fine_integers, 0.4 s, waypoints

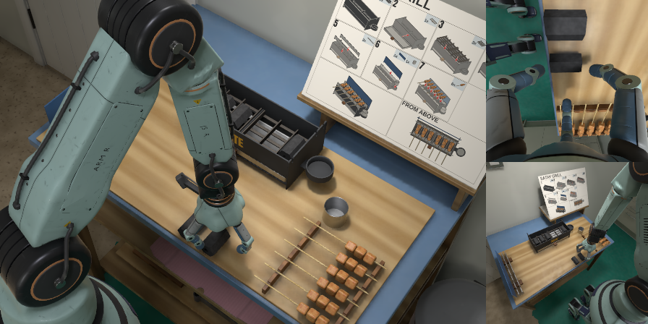R 294 -90 68, 4 0 -100, 84 -54 4, 77, tips 0 -47 147, 40 24 147, -40 23 146. Base. Camera -260 -525 1242, 49 34 -80, 58 -82 0
29405,-9044,6757,27325,15007,582,7686,0,-4672,14654,4045,2375,14681,-3969,2259,14615,0,0,0

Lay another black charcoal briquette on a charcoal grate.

29141,-9013,4213,27347,15012,495,5362,0,-3653,14661,3168,1843,14636,-3104,1783,14623,1,1,0
